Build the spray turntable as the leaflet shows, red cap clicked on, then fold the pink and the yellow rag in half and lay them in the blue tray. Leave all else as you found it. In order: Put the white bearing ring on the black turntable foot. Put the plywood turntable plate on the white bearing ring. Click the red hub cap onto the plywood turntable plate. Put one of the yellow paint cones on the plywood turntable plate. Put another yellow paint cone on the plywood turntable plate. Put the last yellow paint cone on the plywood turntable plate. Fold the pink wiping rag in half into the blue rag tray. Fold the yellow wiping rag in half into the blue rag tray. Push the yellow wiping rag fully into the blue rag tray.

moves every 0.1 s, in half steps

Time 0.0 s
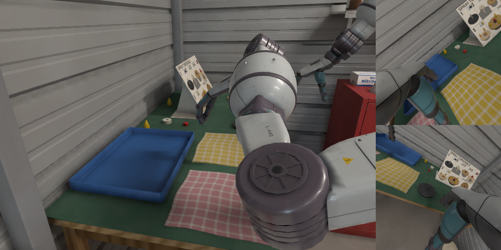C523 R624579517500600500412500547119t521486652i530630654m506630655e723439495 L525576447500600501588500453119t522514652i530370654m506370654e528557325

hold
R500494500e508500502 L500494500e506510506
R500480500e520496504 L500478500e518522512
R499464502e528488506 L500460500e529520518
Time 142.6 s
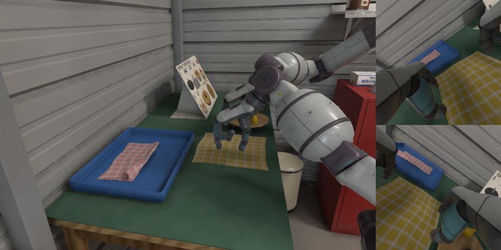C523 R544598496500600500403500526035t521520654i522596655m509554593e656559565 L530598445500600500597500474034t521480653i521404655m508446593e607588345

hold
R501516503 L498516504
R501534507499502497500 L494534506499502497500
R501548507 L494548506
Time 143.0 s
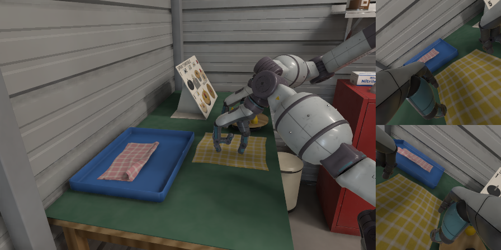C523 R544602497501600500404501527035t521520654i522596655m509554593e657560565 L530601446501600500596499474034t521480653i521404655m508446593e607589345

R498546504499502497500 L495548504499504497500
R499538502499502497500 L499540502e506502494
R500524500 L500524500501502498500
L500510500501500498500
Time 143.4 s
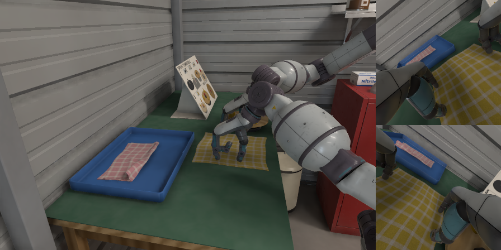C523 R544610498503600499404503528035t521520654i522596655m509554593e658563564 L529609447503600499596497472034t521480653i521404655m508446593e609589344

hold
R500500500
hold
hold
hold
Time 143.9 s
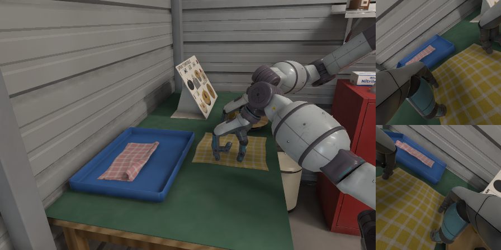C523 R544610498503600499404503528035t521520654i522596655m509554593e659563563 L529610447503600499596496472034t521480653i521404655m508446593e609589344

hold
L498500499
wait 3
R500502500 L500504500
R500508500 L500508500
R500512500 L502512501
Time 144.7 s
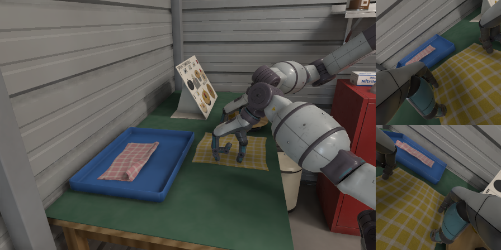C523 R544611498503600499404503528035t521520654i522596655m509554593e659563563 L529610447503600499596497472034t521480653i521404655m508446593e609590344

R500512500 L502514501
R503514499 L502516501i500499500
hold
R500512500
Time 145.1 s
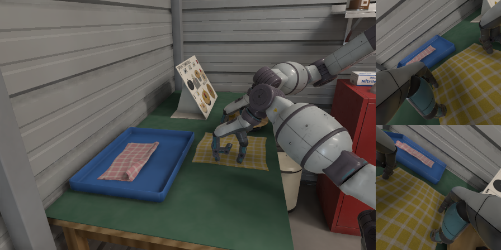C523 R544611498501600500404501528036t521520654i521597655m509554593e660564563 L529611447502600500596498472035t521480653i521404655m508446593e610590344

L500514500i500499500
hold
hold
Rt500502500i500498500 Lt500498500i500501500
Rt500506500i500495500 Lt500495500i501505500
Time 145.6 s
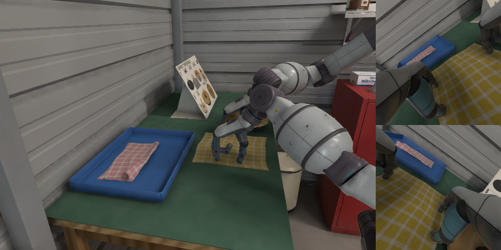C523 R544611498501600500404501528034t521521654i521597655m509554593e660564563 L529611446501600500596499472034t521479653i521404654m508446593e610590344

Lt500495500
Rt500505500 Lt500496500
Ri500495500 Lt500497500
Ri501495500
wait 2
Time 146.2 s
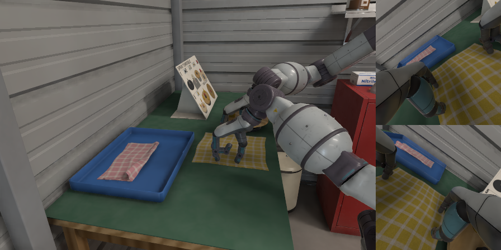C523 R544611498501600500404501528029t521526654i521595655m509554593e660564563 L529611447501600500596499472028t522474653i521405654m508446593e610590344

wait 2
Ri500499500 Lt500501500i500500501
Rt501507498i501493499m500500499 Lt500496499i501504500m500500499
Rt501514497i502486498m500499496 Lt500490498i501511499m501500497
R500514500t502517496i503481497 Lt501484497i502517497m501501496
Rm500500496 Lt501486497i502518497m500500496
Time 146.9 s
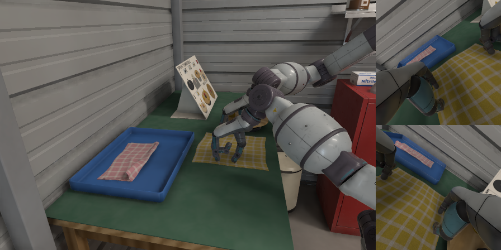C523 R543611498501600500404501528013t522539651i522591654m509554590e659564563 L529611447501600500596499472017t522464651i522407654m509446590e610590344

R500500500500500500500t500506499i502485498m500500496 L500500500500500500500t501491498i502517497m500500496
Rt500503500i502488498m500500496 Lt500494499i501513498m500500496
Rt500504500i501492499m500500496 Lt500495499i501508499m500500496
Rt500505499i501494499m500500496 Lt500495500i501505500m500500496
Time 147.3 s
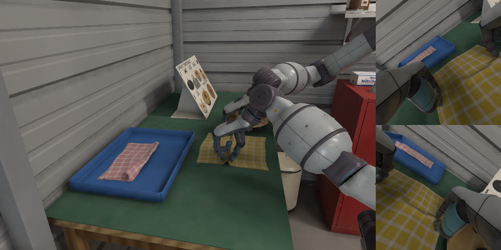C523 R543611498500600500404500528000t523547650i524575652m509554584e660564563 L529610447501600500596499472000t523453649i524426651m509446584e610590344

Rt500505499m500500496 Lt500495499i500505499m500500496
Rt498486504i498509503m500500499 Lt498514504i498490503m500500499
R500502500t498485504i498508503m500500508 Lt498515504i498490503m500500508
Ri499507502 L500502500t499512503
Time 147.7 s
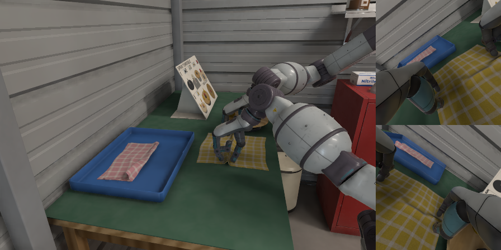C523 R543611498501600500404501528010t521536653i523580654m509553586e659564563 L528610447501600500596499472010t521464653i523419654m509447587e610590344

R500500500t500502501i500501501m499501509 L500500500t500498501i500499501m500499509
Rt500507500i500497500 Lt500493500i500503500
Ri500496500 Li500504500
Rt500506500i500495500 Lt500495500i500505500
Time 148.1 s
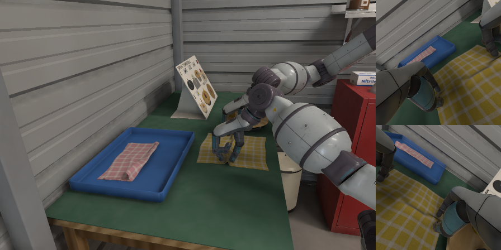C523 R543610498501600500404501528004t521542653i523578655m508554593e659564563 L528610447501600500596499472004t521458653i523422655m509446593e610590344

Lt500496500i500504500
Rt500504500i500496500 Lt500496500i500504500
Rt500504500i501495500 Lt500496500i500505500
Rt500504500 Lt500496500
